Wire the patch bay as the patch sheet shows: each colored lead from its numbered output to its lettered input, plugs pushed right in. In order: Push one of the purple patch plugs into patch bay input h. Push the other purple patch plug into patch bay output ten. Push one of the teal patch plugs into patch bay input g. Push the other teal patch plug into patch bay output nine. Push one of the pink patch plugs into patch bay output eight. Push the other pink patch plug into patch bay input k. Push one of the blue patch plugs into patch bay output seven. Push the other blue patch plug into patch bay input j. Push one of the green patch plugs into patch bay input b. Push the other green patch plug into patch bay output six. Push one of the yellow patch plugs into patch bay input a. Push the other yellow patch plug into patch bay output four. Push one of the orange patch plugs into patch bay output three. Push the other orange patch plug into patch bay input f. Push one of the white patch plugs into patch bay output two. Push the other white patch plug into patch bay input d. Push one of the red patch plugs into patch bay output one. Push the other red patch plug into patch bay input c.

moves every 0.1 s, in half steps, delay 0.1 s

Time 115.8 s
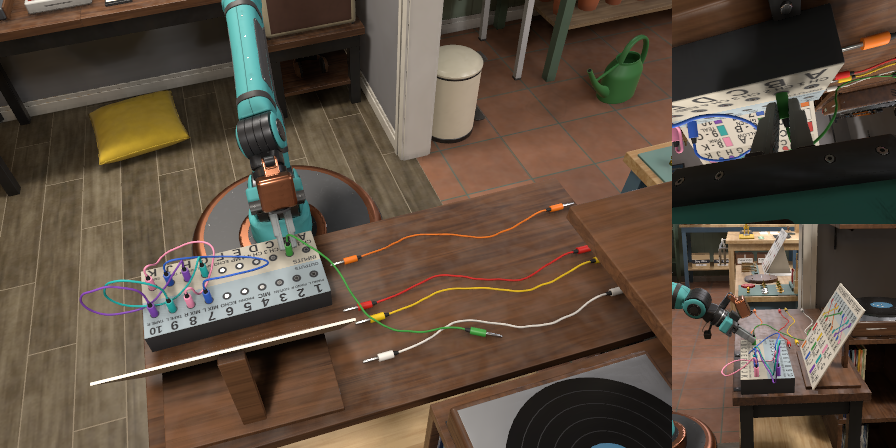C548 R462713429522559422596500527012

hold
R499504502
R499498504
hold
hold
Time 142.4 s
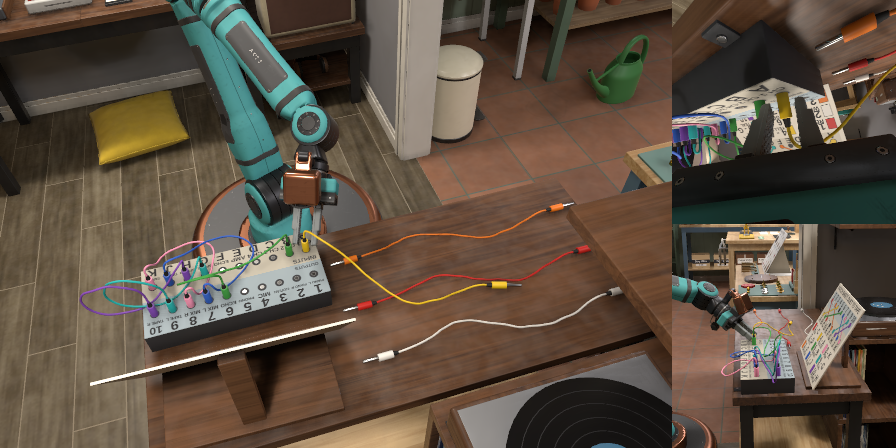C548 R470713431489559420599500486026

R509462551506506499500
R515440575512510498500
R527430579518516497500
R553424556527526493500
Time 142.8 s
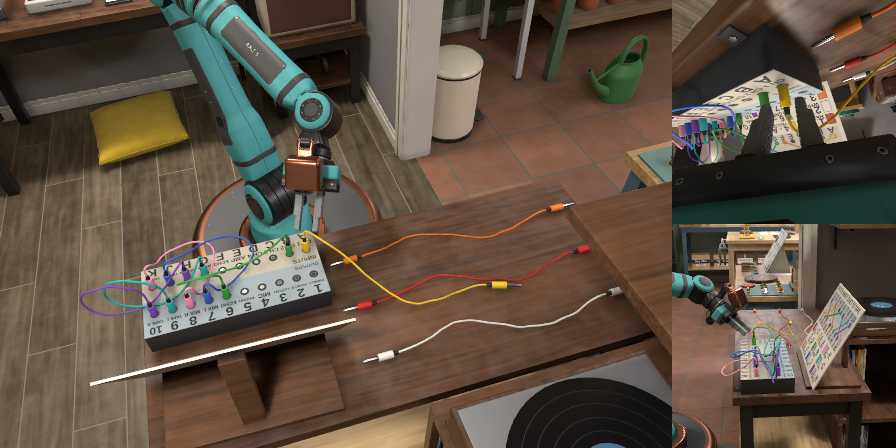C548 R471706440486562423598500481026

R578424523537534490500
R598432490544542487500
R606438469545544484500
R606446459543544479500
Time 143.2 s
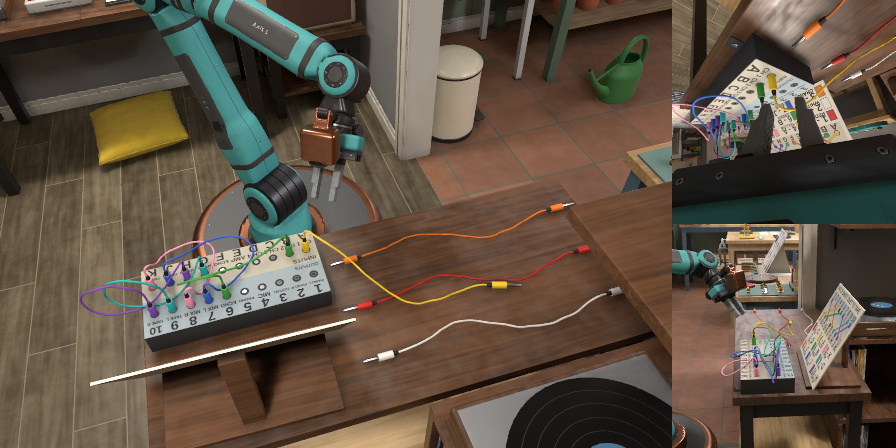C548 R482694445477576439593499464026

R606452457542544476500
R603466459540544473500
R600480459538544471500
R596496461534544469500
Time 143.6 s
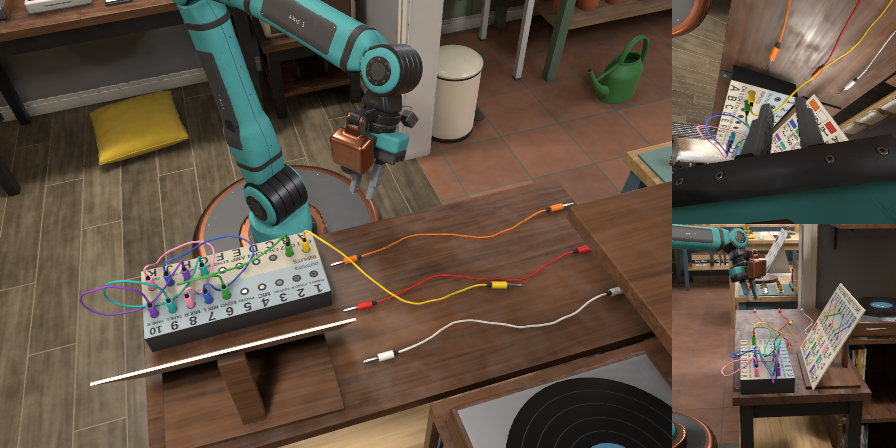C548 R501685438476592468580499440026

R593506461532544467500
R593512463530542465500
R594514462529542461500
R593516463524542458500
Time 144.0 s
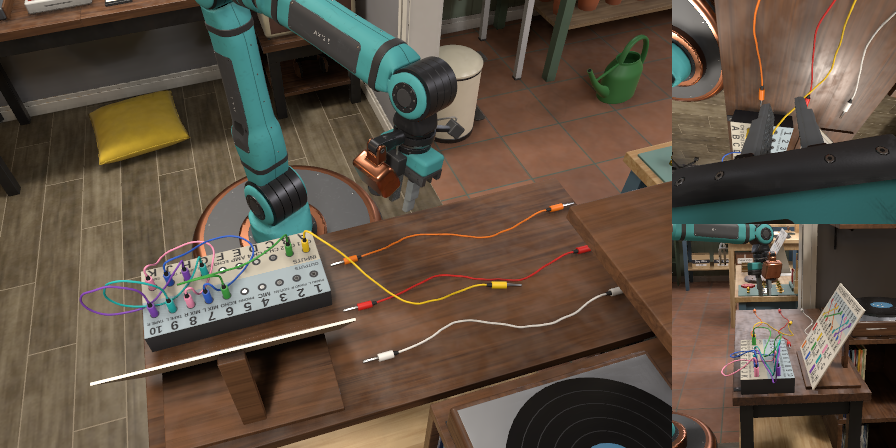C548 R521686429493600495558500419026

R591516464522544457500
R590516464519544455500
R591518464515544454500
R588530464512544453500
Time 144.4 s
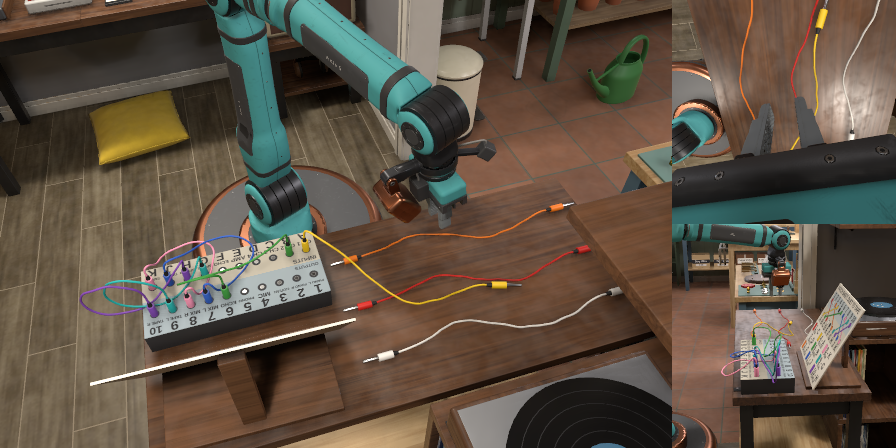C548 R536689423516599507537500407026

R584544466508544454500
R571564472507540456500
R559578476503534462500
R542580483500528468500
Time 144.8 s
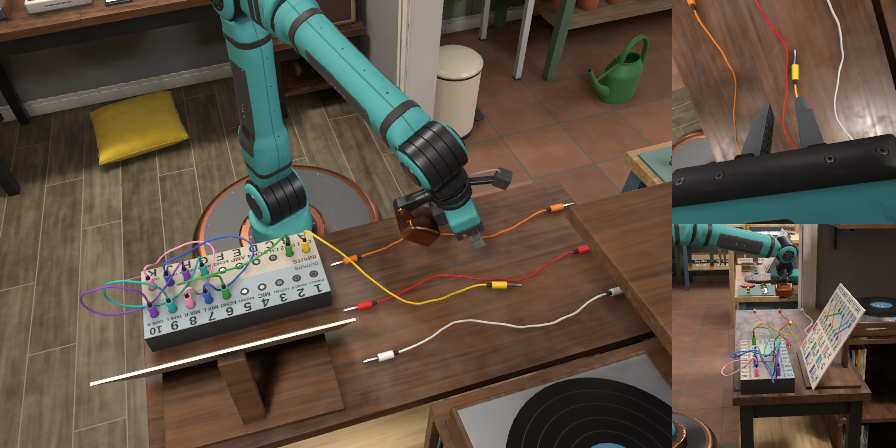C548 R551697417544590505511501401026

R531568488498522476500
R516542496498514484500
R506518500
hold
